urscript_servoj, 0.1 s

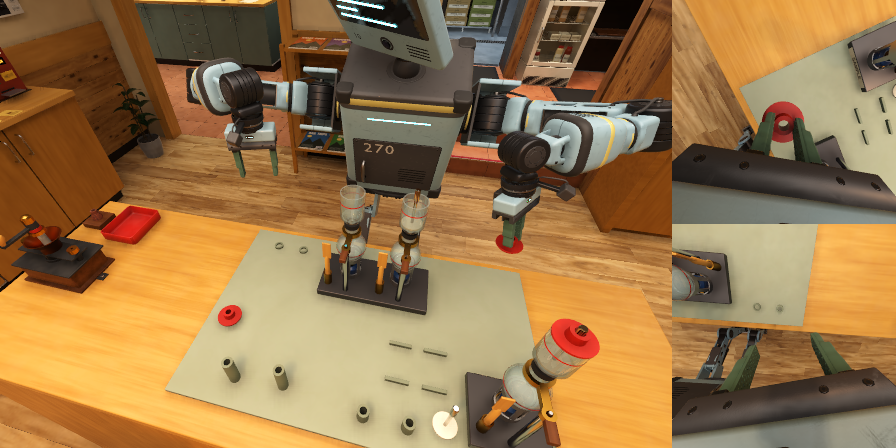R joints 139 69 -92 122 -69 104 -142, 373 -325 288, 0 1 -100, 30 -95 0, 72. L joints 140 61 -109 130 -89 94 -61, 400 302 213, 16 21 -97, 80 -60 0, 26. Torso joints 450. Base. Camera 1006 38 750, -71 -18 -68, -24 97 -1
servoj([2.4177, 1.2083, -1.6140, 2.1281, -1.2102, 1.8099, -2.4840]) # right
rq_move(88) # right
servoj([2.4373, 1.0628, -1.8943, 2.2709, -1.5471, 1.6367, -1.0564]) # left
rq_move(195) # left
set_torso([0.450])
set_base([0.000, 0.000, 0.0000])

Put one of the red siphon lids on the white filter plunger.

servoj([2.4152, 1.2079, -1.6151, 2.1272, -1.2129, 1.8074, -2.4850]) # right
servoj([2.4648, 0.9583, -1.8151, 2.2334, -1.4605, 1.6476, -1.1561]) # left
rq_move(255) # left
set_torso([0.451])
set_base([0.000, 0.000, 0.0003])
